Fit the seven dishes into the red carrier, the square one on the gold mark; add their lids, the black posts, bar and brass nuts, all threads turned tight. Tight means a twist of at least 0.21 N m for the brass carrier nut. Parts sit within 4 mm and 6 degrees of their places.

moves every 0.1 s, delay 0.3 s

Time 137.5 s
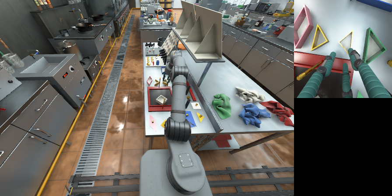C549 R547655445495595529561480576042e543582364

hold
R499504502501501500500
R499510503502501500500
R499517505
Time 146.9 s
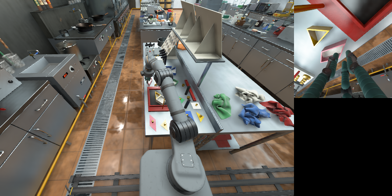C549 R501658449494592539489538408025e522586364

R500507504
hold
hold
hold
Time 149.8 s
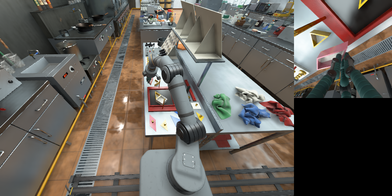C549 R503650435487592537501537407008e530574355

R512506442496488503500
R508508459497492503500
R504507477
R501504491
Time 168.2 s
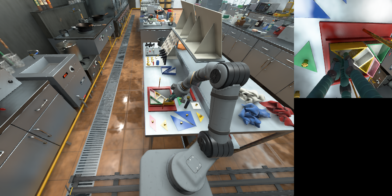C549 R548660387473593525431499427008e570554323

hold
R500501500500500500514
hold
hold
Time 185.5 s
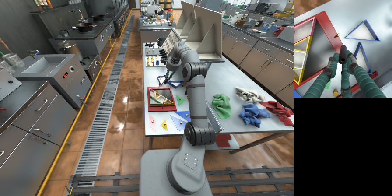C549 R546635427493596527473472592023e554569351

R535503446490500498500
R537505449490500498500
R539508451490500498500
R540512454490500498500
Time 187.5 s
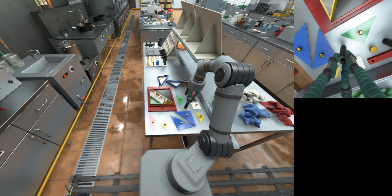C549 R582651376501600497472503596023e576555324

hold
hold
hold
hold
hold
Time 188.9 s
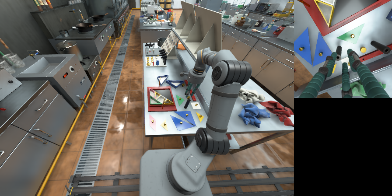C549 R579638385503600501469500595036e572554327

R500517563506486492500e486536541
R505520562506486492500e487539540
R509524561506486491500
R510526550505489492500
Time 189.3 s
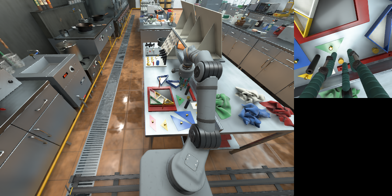C549 R574643410513599508452499588036e564566346

R509524533504493495500
R506517518
R503508509503499499500
R500502504
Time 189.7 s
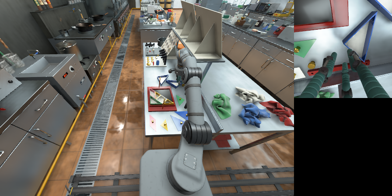C549 R577652433522596517437501577036e559583362

hold
hold
R502506502500500499487
R503512503501499499500
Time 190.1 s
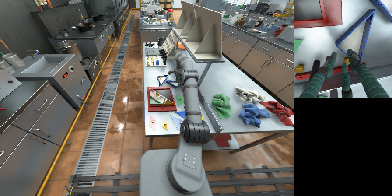C549 R579657438523595520434500576036e558588365

R504516504
R505517504
R504516504
R502512503
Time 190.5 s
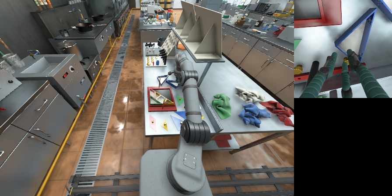C549 R579659439524595521434500575030e559589365

R501506501
hold
hold
R500500500500500500477
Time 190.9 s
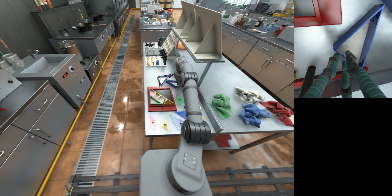C549 R581665440524595521434500575023e560593366

hold
hold
hold
hold
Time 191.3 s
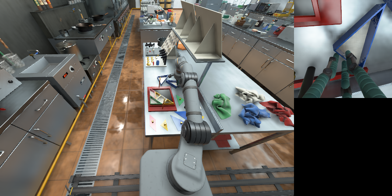C549 R581666441524595521434500575021e560593366

hold
hold
hold
R500497500
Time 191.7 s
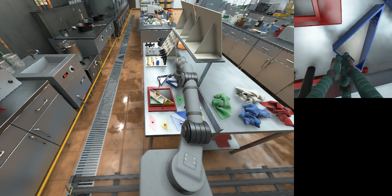C549 R581666441524595521434500575009e560593366

R497485496
R493470489
R488459473500499500500
R485458457500498500500e505449458
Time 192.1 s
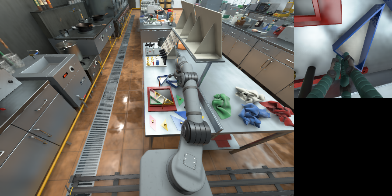C549 R581665440524595521434500575009e560593366

R479466448500497500500
R471476446499497501500
R456488454498497501500
R445496465498497500500
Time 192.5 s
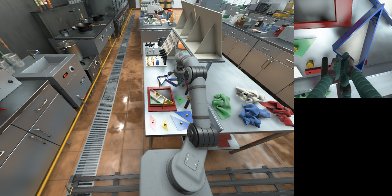C549 R575649427524594523432499573009e560576355

R438505481498497499500
R439511493
R452516500499498500500
R469517501
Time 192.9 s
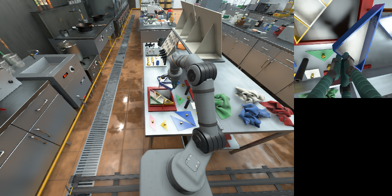C549 R556645410523594524429500570009e555562338

R486510501501499501500
hold
hold
R500500500
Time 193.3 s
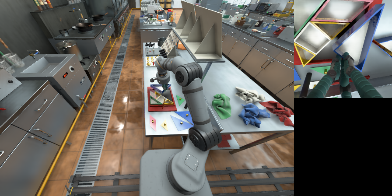C549 R538651409523595523427502569009e543565340

hold
R500502500501500501500
R499505500501501503500
R500510500
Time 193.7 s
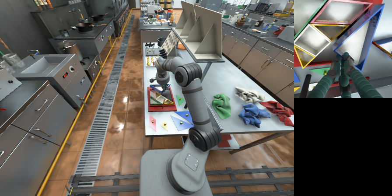C549 R538652410523595523427501568009e543565341

R500515500
R499517500
R499515500
R501512500
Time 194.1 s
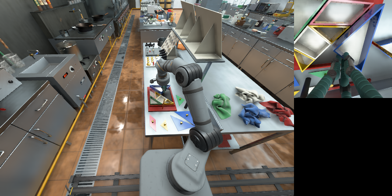C549 R538655410521595524428498569009e544566341

R501510500
hold
hold
R500501500500500500519
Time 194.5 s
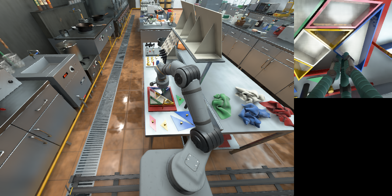C549 R538662410521595524428499569009e543569342

hold
hold
hold
hold
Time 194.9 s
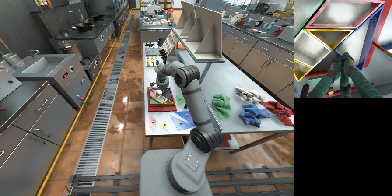C549 R538662410520595524427498569010e543569343

hold
R499498499
R497487497
R495476497501500500500
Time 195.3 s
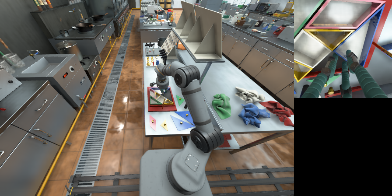C549 R538662410520595524427498569028e543569343

R498473509503503504500
R503479526506508510500
R510490544508518516500e518513515
R514499555510526521500
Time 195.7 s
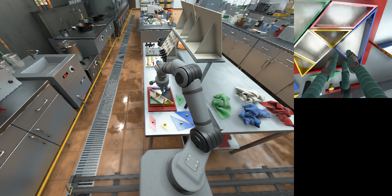C549 R536656409520595525428497569028e543567341

R515504559510530524500
R515505559510531525500
R515506559508530526500
R514506556507527525500
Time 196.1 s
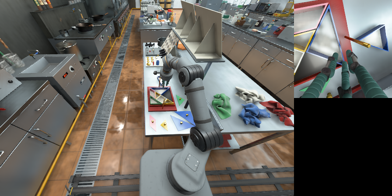C549 R541652428505594533455473585028e550571346

R511506544506519519500
R507506530505510512500
R504503516503504506500
hold
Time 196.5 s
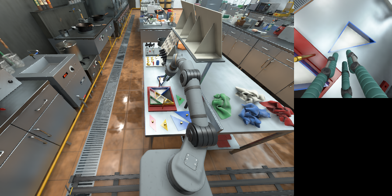C549 R547654451487589543505457590028e557584359

hold
hold
R500504502501500499500
R499509504502500499500
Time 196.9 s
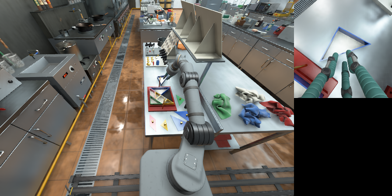C549 R548655457483587546514456589028e559591364

R497516507
R496520510
R496519512
R497515509
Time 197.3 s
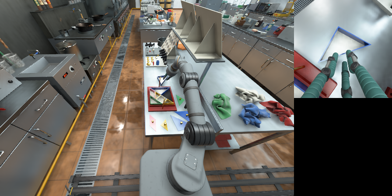C549 R548658458484586548513454588028e559592364

R499507505
hold
hold
hold
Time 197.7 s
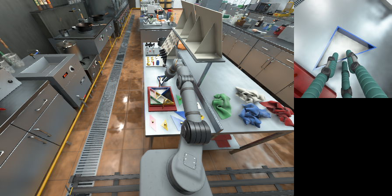C549 R547665462483586548513454588028e557599368

R500500500500500500472
hold
hold
hold
hold
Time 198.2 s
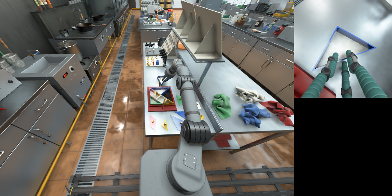C549 R547665463484586548513454588026e557600368

hold
hold
hold
R500496500
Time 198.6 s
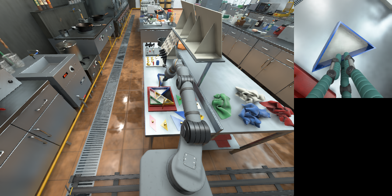C549 R546665462484586548513454588009e557600368

R500490500
R500485500
R500483500
R500486500
